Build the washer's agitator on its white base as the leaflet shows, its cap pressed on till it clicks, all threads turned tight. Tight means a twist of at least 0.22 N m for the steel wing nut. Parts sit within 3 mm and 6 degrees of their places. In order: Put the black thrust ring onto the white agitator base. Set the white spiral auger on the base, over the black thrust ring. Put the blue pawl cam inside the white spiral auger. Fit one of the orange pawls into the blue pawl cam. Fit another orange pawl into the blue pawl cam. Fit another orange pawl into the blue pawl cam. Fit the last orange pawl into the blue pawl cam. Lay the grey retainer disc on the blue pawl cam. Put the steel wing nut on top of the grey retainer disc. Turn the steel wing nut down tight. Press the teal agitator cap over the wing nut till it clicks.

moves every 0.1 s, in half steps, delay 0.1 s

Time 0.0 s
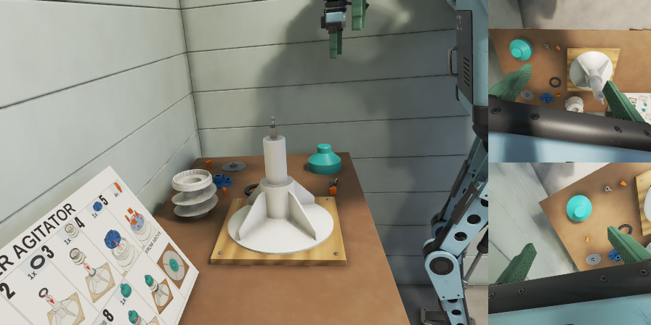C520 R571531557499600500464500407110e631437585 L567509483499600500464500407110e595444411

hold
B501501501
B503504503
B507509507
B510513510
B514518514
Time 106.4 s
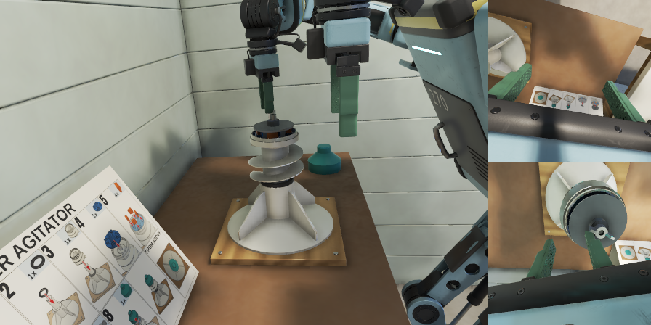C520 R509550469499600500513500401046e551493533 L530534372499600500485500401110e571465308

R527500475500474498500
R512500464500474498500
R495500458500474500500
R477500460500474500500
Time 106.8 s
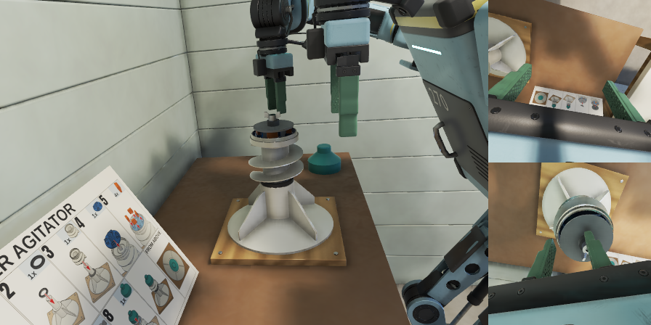C520 R514550464500600500532500405045e551493532 L530534372499600500485500401110e571465308

R461500466500474500500
R455502475500474500500
R482504486500474500500
R515508493498478500500
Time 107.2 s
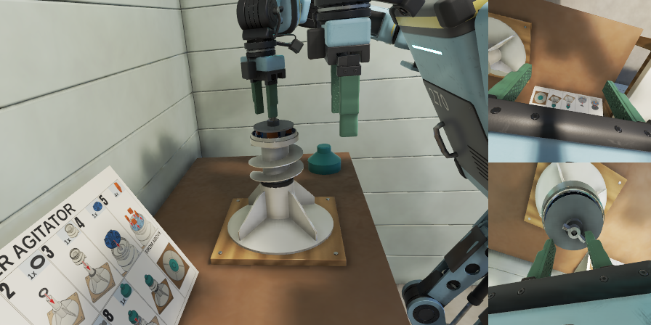C520 R506550457500600500550500413046e546495524 L530534372499600500485500401110e571465308

R524510499498486502500e506494509
R517510502e506494509
Re500502502
R502502500
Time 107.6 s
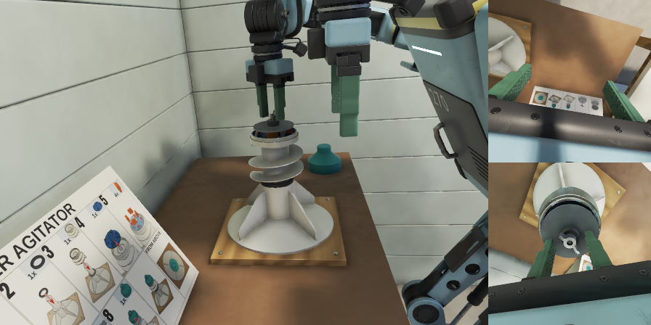C520 R510552457500600500558500418046e546495525 L530534372499600500485499401110e571465308

hold
R500498500500500500460
R500500500500500500460
R500500500500500500460
hold
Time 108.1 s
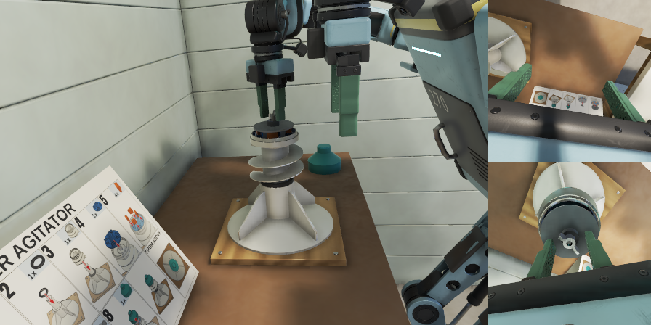C520 R510552457500600500558500418046e546495525 L530534372499600500485500401110e571466308

hold
R500500500500500500469
R500500500
hold
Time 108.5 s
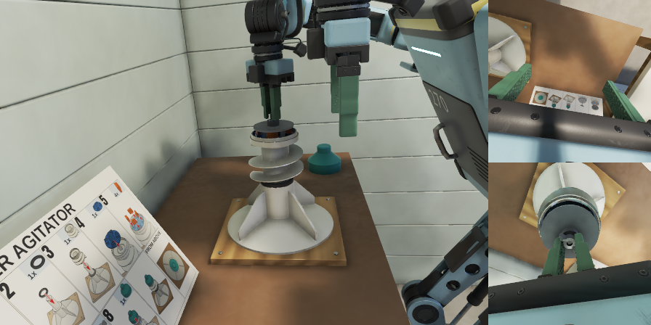C520 R510552457500600500558500418017e546495525 L530534372499600500485500401110e571466308

hold
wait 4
R500500500500546500500
R500500500500592498500e503484495
R500500500502610498500
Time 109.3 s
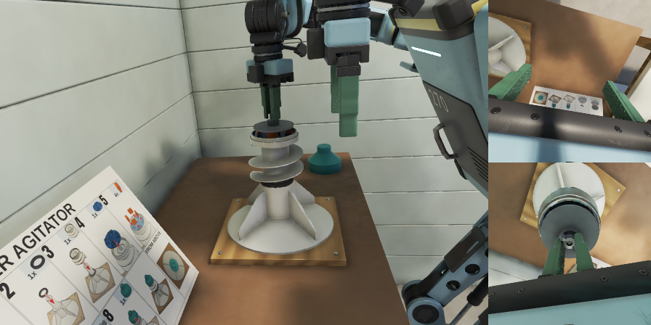C520 R510552457499600500547500412016e546495525 L530534372499600500485500401110e571466308

R500500500502610500500
R500500500500610500500e507476494
R500500500500610500500
R500500500500610500500
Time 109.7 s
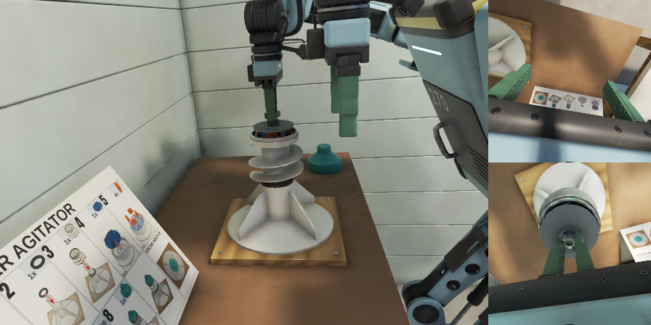C520 R510552457500600500467500405016e548490524 L530534372499600500485500401110e571465308

R500500500502612500500e506478492
R500500500502612500500
R500500500500610500500e508474490
R500500500500598500500
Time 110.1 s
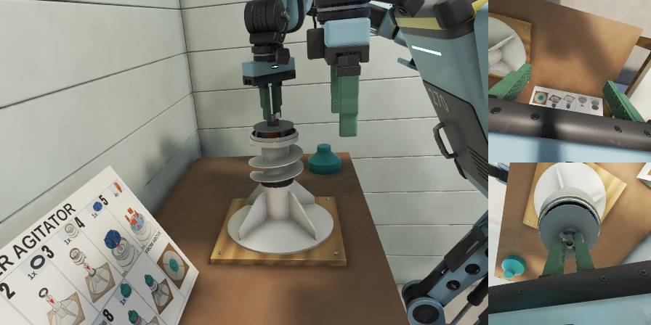C520 R510552457500600500409500460016e549486522 L530534372499600500485500401110e571465308

R500500500500582500500
R500500500500550500500
R500500500500520500500
hold
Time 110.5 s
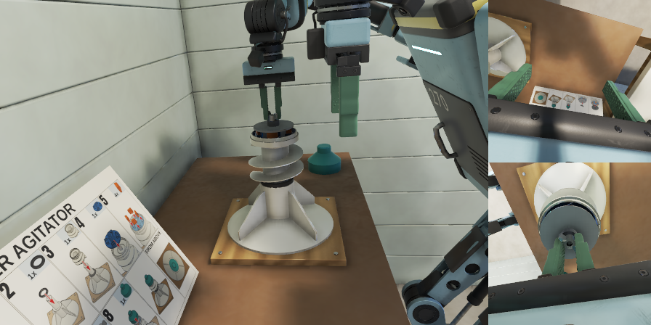C520 R510552457500600500401500515017e550482521 L530534372499600500485500401110e571465308

hold
R498500500500502500529
hold
R500500500
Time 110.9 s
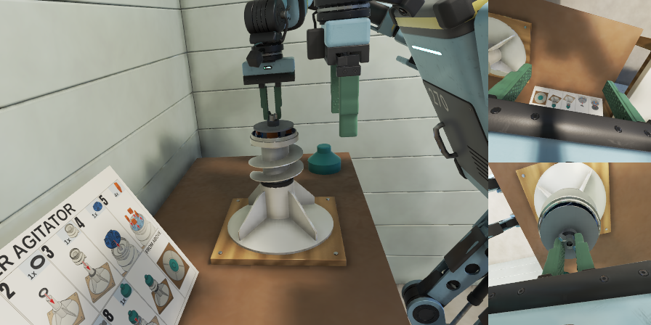C520 R510552457500600500401500516019e550482521 L530534372499600500485500401110e571465308

hold
R500496500
R500480500
R500464502
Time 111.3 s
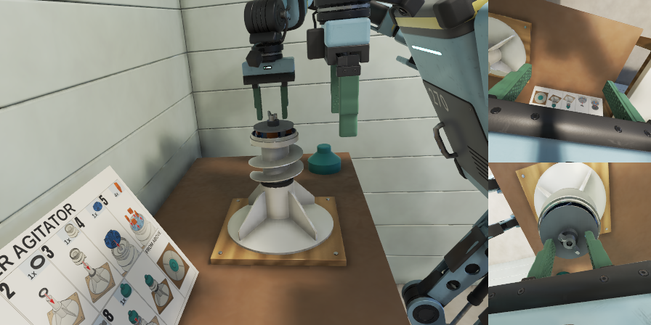C520 R510552457500600500401500517046e550482521 L530534372499600500485500401110e571465308

R504456509500494500500e515478505
R511460522500484500500
R523482546500476500500
R532506569500470500500
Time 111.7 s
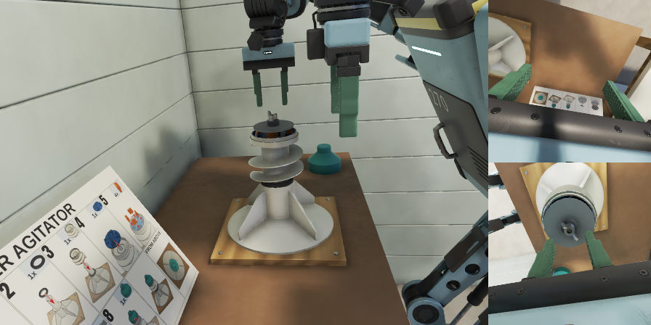C520 R512544459500600500401500512046e553478523 L530534372499600500485500401110e571465308

R537526582500466500500
R539536581500464500500e540526577
R539540579500462498500e543528572
R539542579502462500522
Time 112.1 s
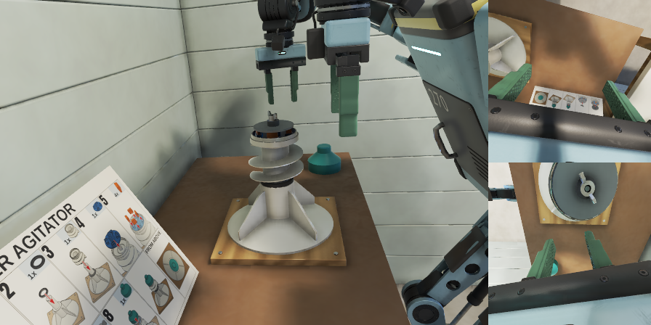C520 R520548475499600500401499487046e561483539 L530534372499600500485500401110e571465308

R539544581502464500500
R539544579500464500500
R538544577500464500500
R538544577500464500500e564540555
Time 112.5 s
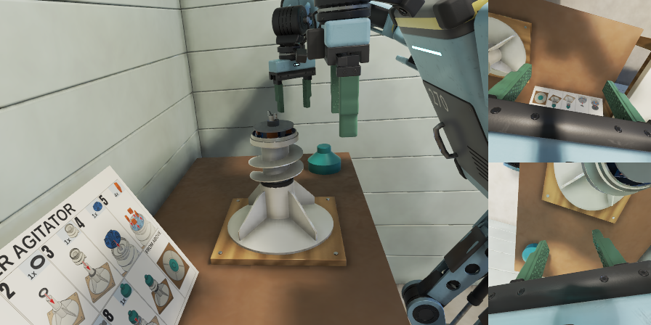C520 R528557492499600500408499460068e573491554 L530534372499600500485500401110e571465308

R537544580500464500500e571538552
R537544580500464500500
R539544579502464500500
R538542577502464500500
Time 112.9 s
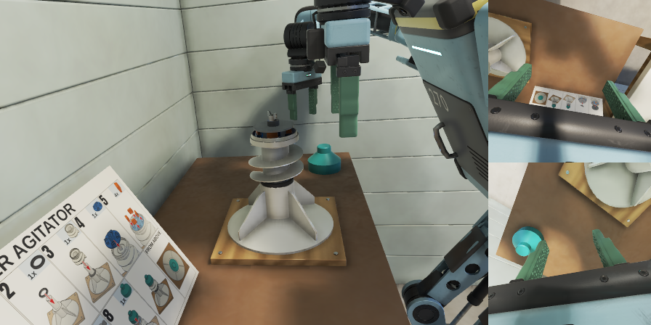C520 R537567509499600499423499437068e589501566 L530534372499600500485500401110e571465308

R536544578500464500500
R536544578500462500500
R538546577500462500500
R538546577502464500500
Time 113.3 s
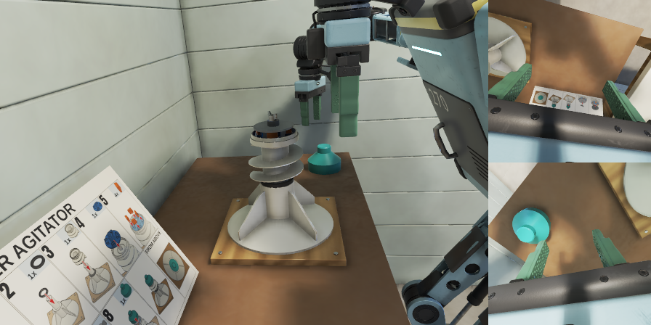C520 R545577526499600499443499418068e607512572 L530534372499600500485500401110e571465308

R536548578502464500500
R536550576500464500500
R533554574500464500500
R532556567502464502500
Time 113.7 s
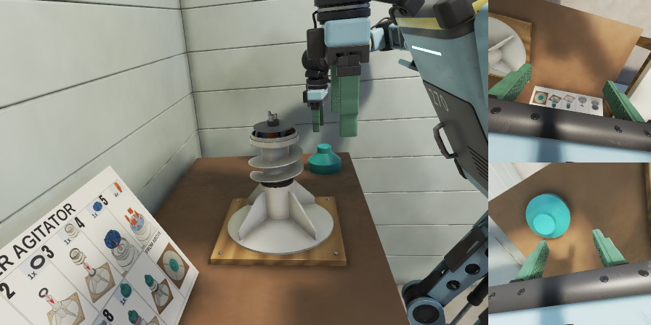C520 R554587543500600499467499406068e624521573 L530534372499600500485500401110e571465308

R523552546502470500500
R512542524500480500500
R502524510500490500500
hold
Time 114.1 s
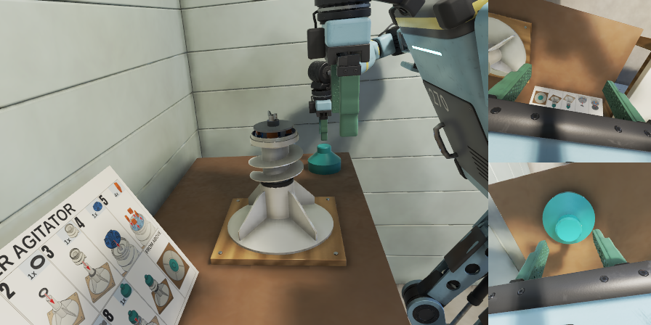C520 R559598553500600500488500401068e631524572 L530534372499600500485500401110e571465308

hold
hold
R502518498
R502536498
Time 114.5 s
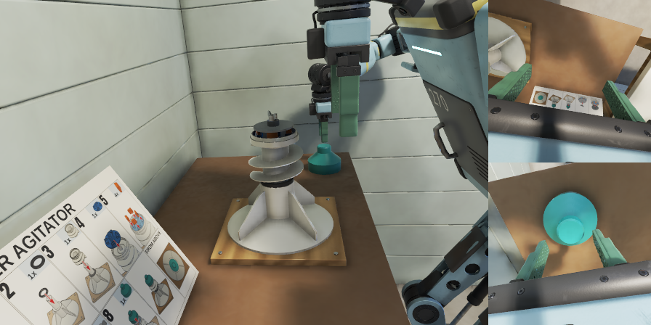C520 R559600553500600500489500401068e631524572 L530534372499600500485500401110e571465308

R502540498
R500534498
R500532500
R500528500
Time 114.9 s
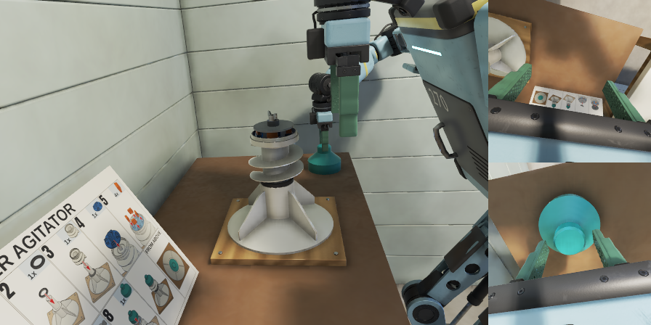C520 R560608553500600500489500401068e628523572 L530534372499600500485500401110e571465308

R500516500
R500504500
hold
R500500500500500502460
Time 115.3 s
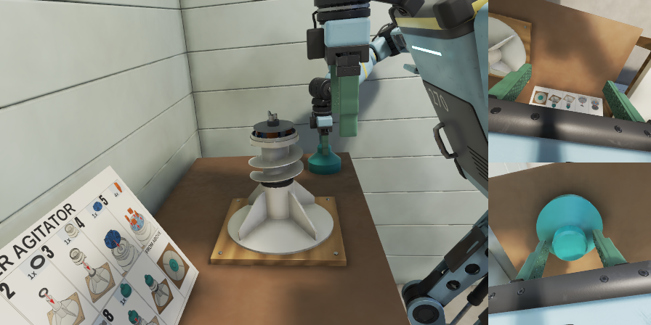C520 R560611553500600500489500401068e626523573 L530534372499600500485500401110e571465308

R500500500500500500460
R500500500500500500460
R500502500500500500460
R500502500500500500490
R500502500500500500490
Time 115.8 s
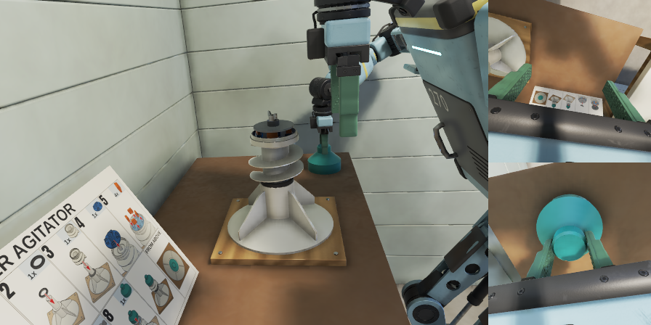C520 R559611553500600500489500401047e627523573 L530534372499600500485500401110e571465308

R500500500500500500490
hold
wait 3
R500480500
R499456496500498500500
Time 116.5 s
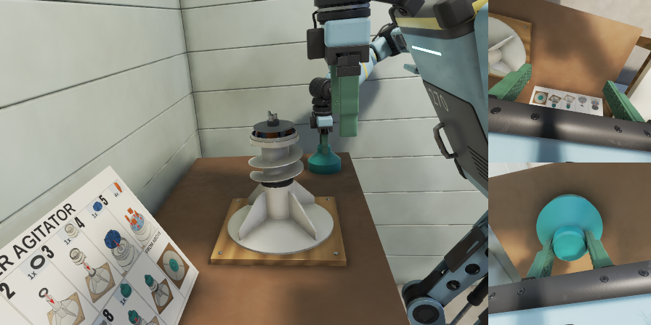C520 R560610553500600500489500401047e626523573 L530534372499600500485500401110e571465308

R492428483
R485410469500496500500
R478406458500494500500
R474410448
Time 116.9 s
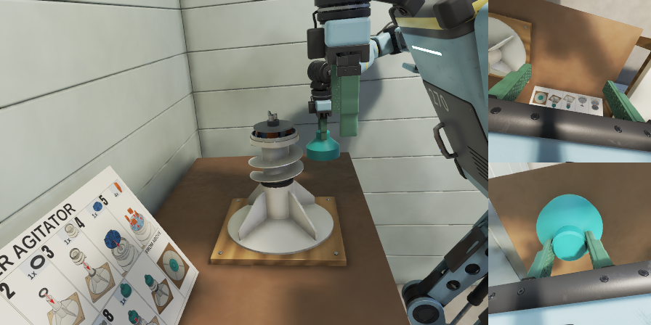C520 R557594548499600500492500400047e629523572 L530534372499600500485500401110e571465308

R473414443500496498500
R472416439500494498500
R469420437
R468422433500496500500
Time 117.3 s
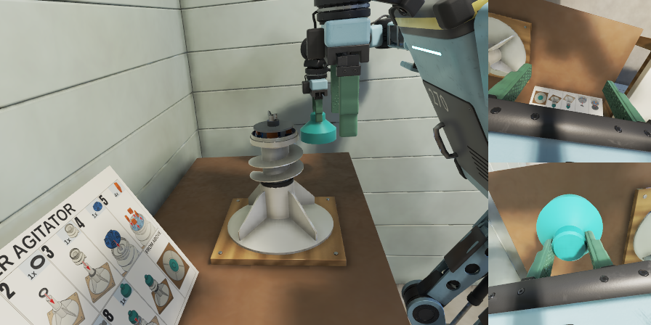C520 R551575536500600500495500400047e620519573 L530534372499600500485499401110e571465308

R466424432498496500500
R466426430498496500500
R465428428500494500500
R465432426e422446473
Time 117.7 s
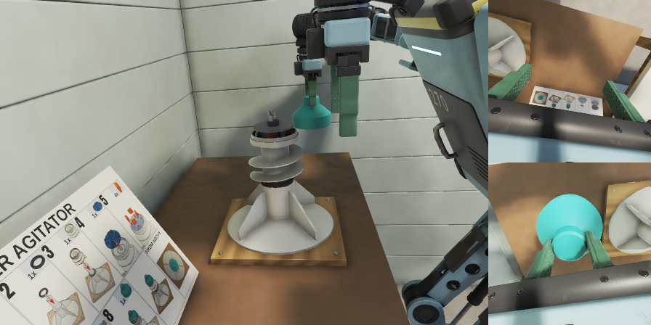C520 R543559521499600500498500400047e604511572 L530534372499600500485499401110e571465308

R462434424500496500500e422442464
R462436424500496500500
R462438423500496500500
R461440421498496500500
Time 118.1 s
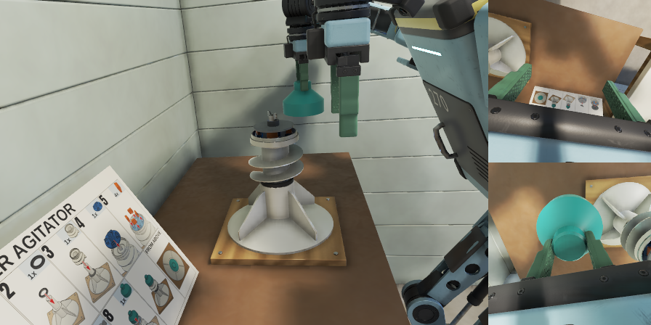C520 R535544505500600501501501400047e586499564 L530534372499600500485499401110e571465308

R461444417498494500500e433450439
R461446417500494500500e435452433
R458450413500496500500e438456428
R457456411500496500500e441462423
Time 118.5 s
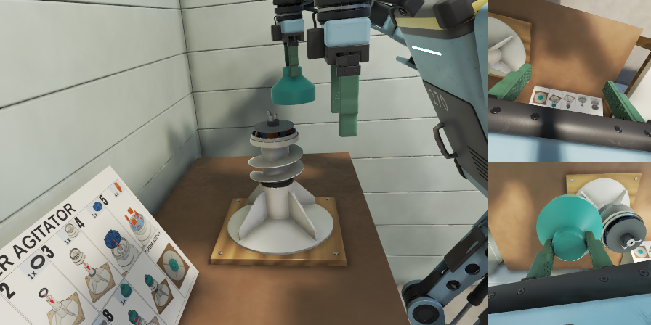C520 R526532487500600500505500400047e571489551 L530534372499600499485499401110e571465308

R457460409500496500500e445468420
R457470409498496500500e446478416
R455486410498496500500e452484416
R459502417500496502500
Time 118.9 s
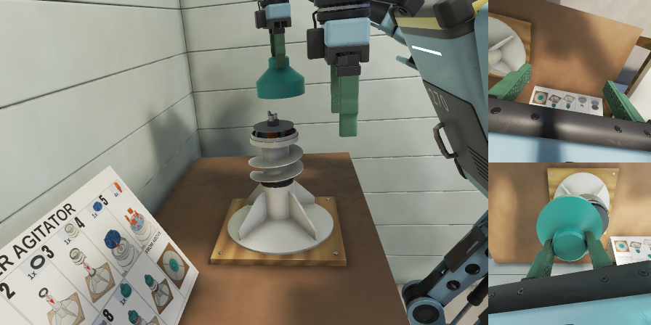C520 R516525468500600500508500400047e558482534 L530534372499600500485499401110e571465308

R472520441500496502500
R487530470
R494522491
hold
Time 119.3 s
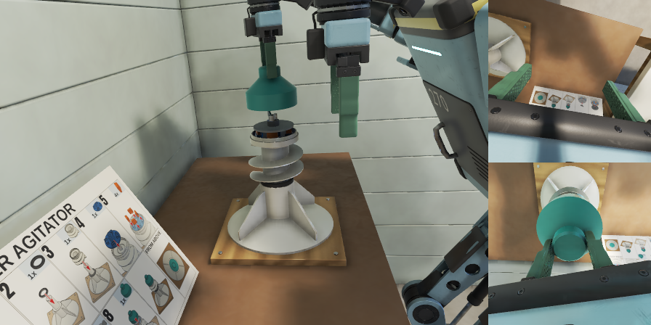C520 R511529457500600500510500401047e551482522 L530534372499600500485500401110e571465308

hold
hold
R502516502
R503534503
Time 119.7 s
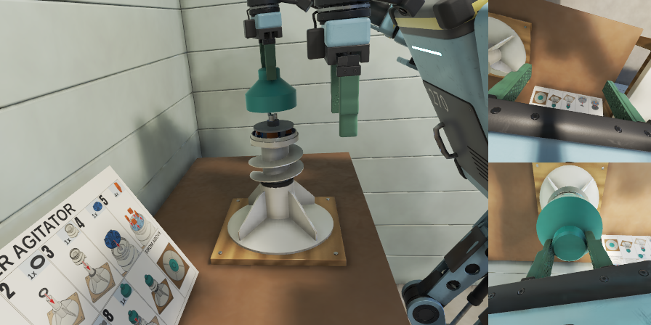C520 R510529457500600500510500401047e550483522 L530534372499600500485500401110e571465308

R502546502
R502548500
R500542500e495516505
R500534500e497510503
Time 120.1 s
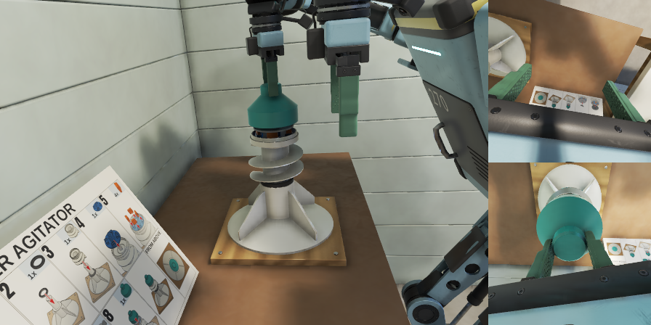C520 R511539457500600500510500401047e549487523 L530534372499600500485500401110e571465308

R500526500e498506502
R502522500
R502518500
R500518500
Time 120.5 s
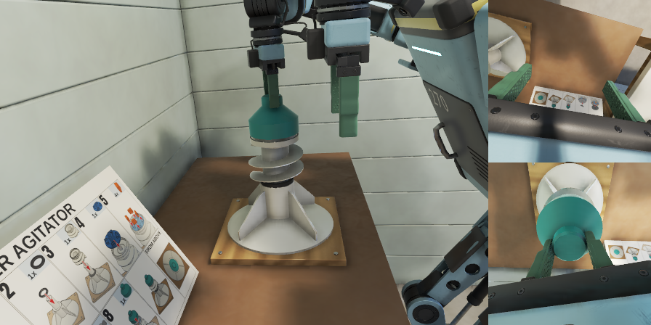C520 R511545457500600500510500401047e548489524 L530534372499600500485500401110e571465308

R500518500
R500520500
R500522500
hold
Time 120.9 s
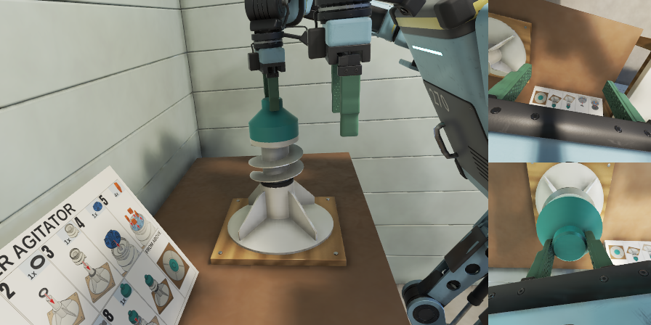C520 R511546457499600500510500401047e548490524 L530534372499600500485500401110e571465308

hold
R500514500
R500508500
R500502500
R500496500
hold
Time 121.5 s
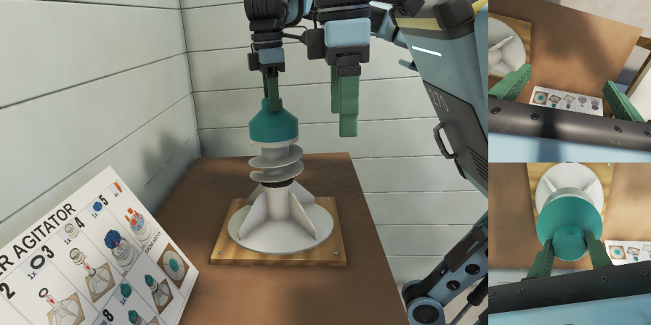C520 R511546457499600500510500401047e548490524 L530534372499600500485500401110e571465308

R502496500
hold
hold
R500500500
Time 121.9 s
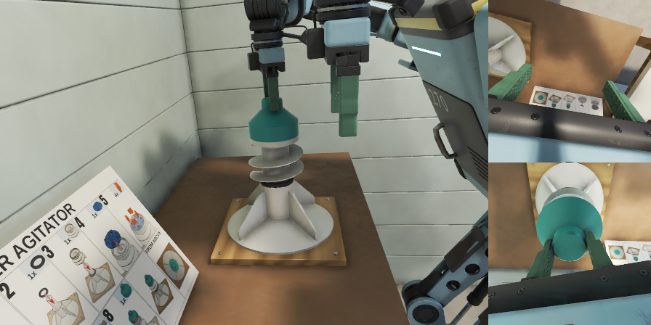C520 R511546457499600500510500401047e548490524 L530534372499600500485500401110e571465308

hold
R500498500500500500500
hold
R500500500
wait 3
R500500500500500500519
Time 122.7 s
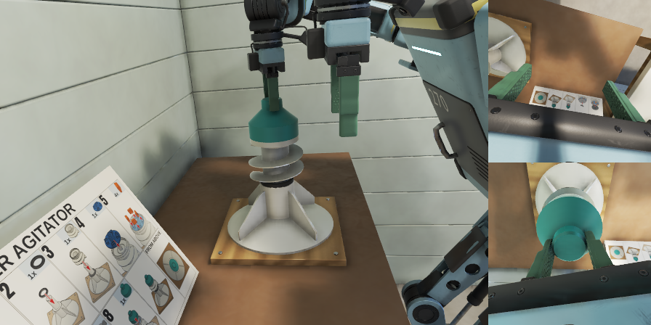C520 R511546457499600500510500401047e548490524 L530534372499600500485500401110e571465308

hold
hold
hold
hold
R500486500
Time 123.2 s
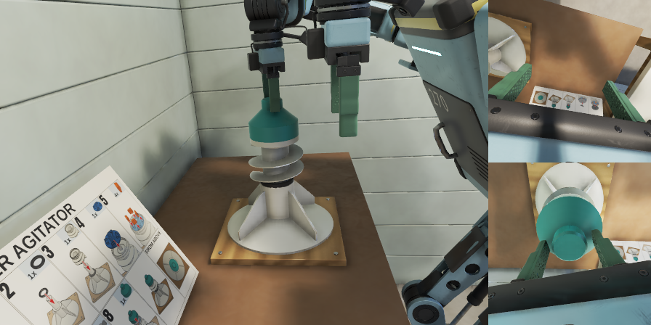C520 R511546457499600500510500401066e548490524 L530534372499600500485500401110e571465308

R500466500
R505452505
R513452513
R528460533500502498500
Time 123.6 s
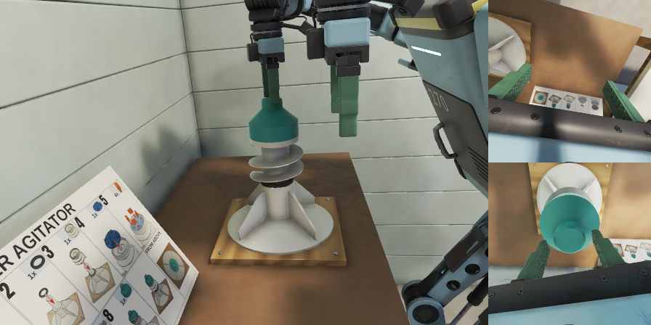C520 R511540457499600500510500401066e549487524 L530534372499600500485500401110e571465308

R548470559e542484560
R562480576500502500500
R570484581
R570488581500504500500
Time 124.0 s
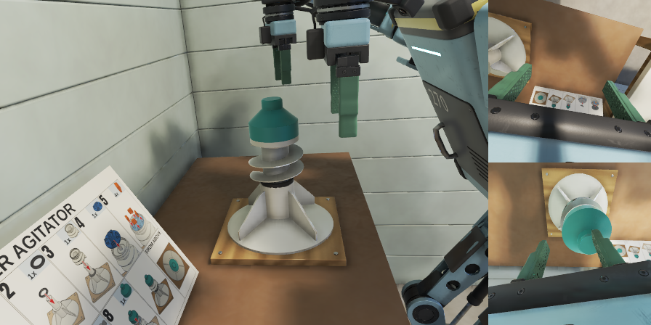C520 R521533468499600500509500400066e558484535 L530534372499600500485500401110e571465308

R570490581e570508574
R570492581502502498500e576510571
R570494581502502498500e577520567
R556500565e566524555
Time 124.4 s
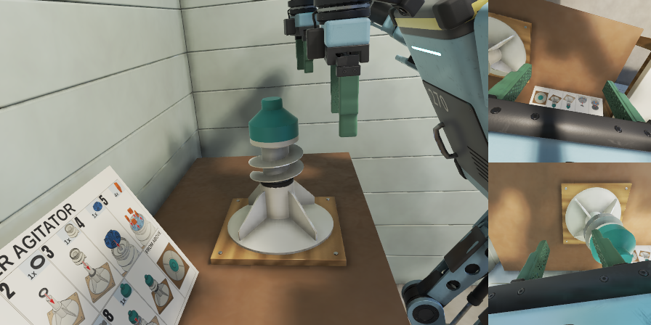C520 R536531485499600500507500400066e573486552 L530534372499600500485500401110e571465308

R539510545500502498500
R520514524
hold
R500502502502500500500
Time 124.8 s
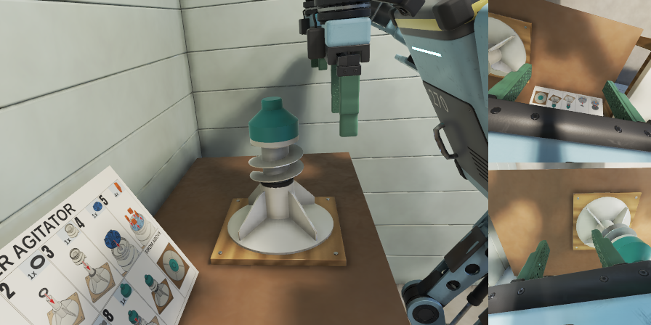C520 R545532495500600499506499400066e584491561 L530534372499600500485500401110e571466308

hold
hold
hold
hold
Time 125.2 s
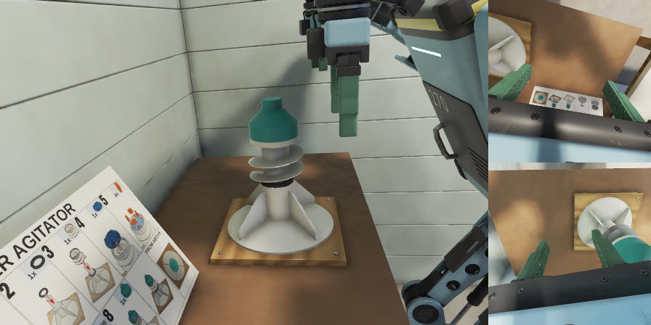C520 R546532496500600500506500400066e584491561 L530534372499600500485500401110e571466308

hold
hold
hold
hold
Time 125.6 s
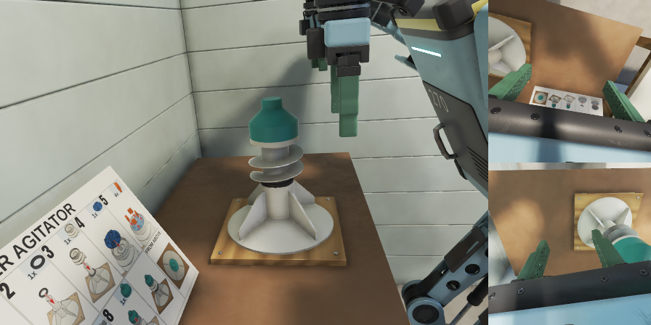C520 R546532496500600500506500400066e584491561 L530534372499600500485500401110e571466308

hold
hold
hold
hold
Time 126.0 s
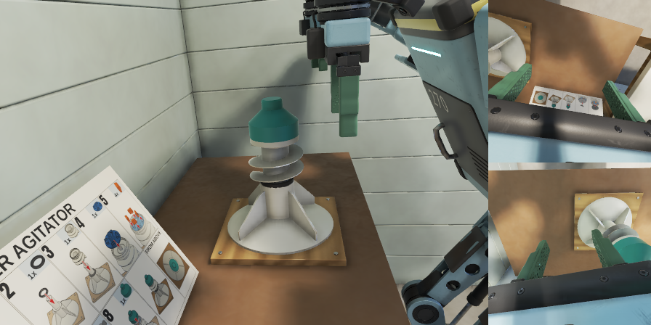C520 R546532496500600500506500400066e584491561 L530534372499600500485500401110e571466308

done
